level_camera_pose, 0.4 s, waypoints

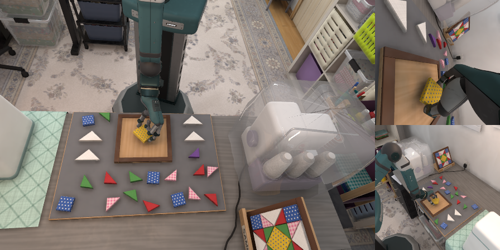R -52 728 431, -41 86 -31, 61 0 -79, 38, tips 15 10 124, 15 82 125, 6 44 69. Base. Camera 782, 12 83 54, 99 -14 0
R487682358459586469561500421038t500500500i500500500m500500500 B500500500

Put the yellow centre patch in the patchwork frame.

R487685358460586470560500420023t500503500i499496500
